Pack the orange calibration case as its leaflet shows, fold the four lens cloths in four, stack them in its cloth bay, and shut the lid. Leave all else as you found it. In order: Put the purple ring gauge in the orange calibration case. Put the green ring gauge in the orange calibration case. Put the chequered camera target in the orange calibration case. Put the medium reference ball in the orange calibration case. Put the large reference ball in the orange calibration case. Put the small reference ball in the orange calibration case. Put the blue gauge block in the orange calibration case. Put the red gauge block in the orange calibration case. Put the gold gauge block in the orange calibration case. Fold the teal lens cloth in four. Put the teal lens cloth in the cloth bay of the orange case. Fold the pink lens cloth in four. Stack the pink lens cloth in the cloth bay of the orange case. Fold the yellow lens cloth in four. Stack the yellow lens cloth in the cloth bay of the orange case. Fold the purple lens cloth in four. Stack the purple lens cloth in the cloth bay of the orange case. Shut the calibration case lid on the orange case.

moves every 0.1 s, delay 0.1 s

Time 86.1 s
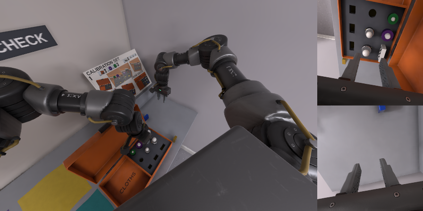C548 R506640387500600500420500560040e555544361 L481628307512598516420500560040e416541293 E470548

L471463480496488502500e481461485
L468464485496487502500e480453480
L465465489496488502500e476455476
L462467493497488502500
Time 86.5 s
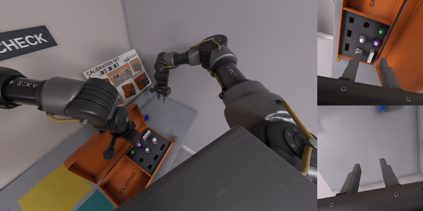C548 R506640387500600500420500560040e554545361 L467613300507599513411500545040e407521285 E470548

L460469496497488501500
L457473498496487501500
L455477499496486501500
L454484499496485501500
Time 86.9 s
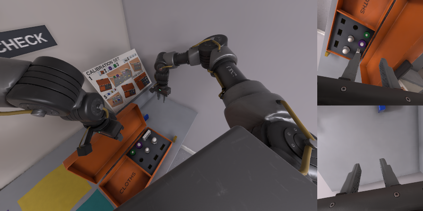C548 R506640387500600500420500560040e555544361 L453603298504599510405500532040e397514277 E470548

L453490499496484501500e473487473
L452493500496482501500e476485472
L452494501497482501500e477489473
L452496502496482501500e476498476
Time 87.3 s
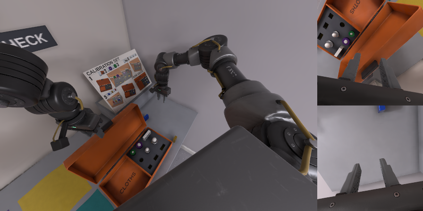C548 R506640387500600500420500560040e555545361 L435599299501600506400500510040e386510266 E470548

L452497504496482500500e479501479
L455498506496481500500e486496481
L458500508497481500500e491495485
L460507510499482501500
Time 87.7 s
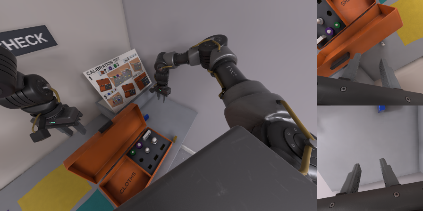C548 R506640387500600500420500560040e555544361 L417598300501600501401501485040e378509258 E470548

L462514512500482501500
L462524514500482501500
L464530514500482500500
L469536512500482500500
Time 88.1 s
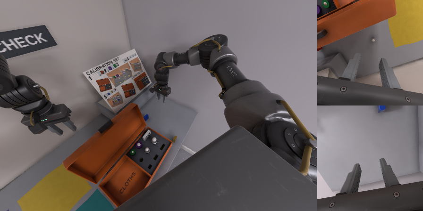C548 R506640387500600501420500560040e555544361 L400606306500600499409500458040e372515256 E470548

L477538509500482500500
L487542505500484501500
L496544502501487501500
L500547500501490501500
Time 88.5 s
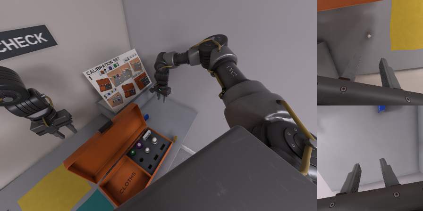C548 R506640387500600500420500560040e555544361 L394619308500600499419500441040e369524258 E470548

L501549499501492500500
L502550499500494500500
L502549499500494500500
L504545499501495500500
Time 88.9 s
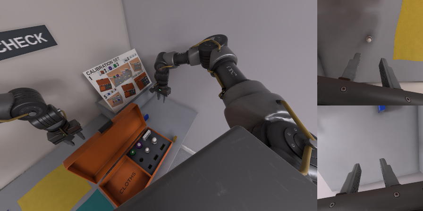C548 R506640387500600500420500560040e555544361 L395638308500600499426499433040e368538262 E470548

L504540498501495500500
L504530498501496500500
L502521498
L501511499500499500500
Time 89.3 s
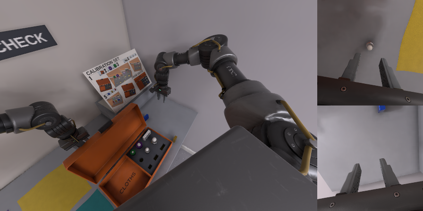C548 R506640387500600500420500560040e555544361 L396653308500600500430500429040e369549264 E470548

hold
hold
hold
hold
L500505500
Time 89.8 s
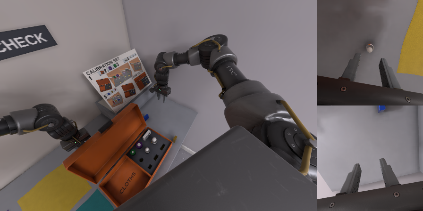C548 R506640387500600500420500560040e555544361 L396655307500600500430500428040e369552264 E470548

L501511499
L501518499
L501522499
L502524499e504514503
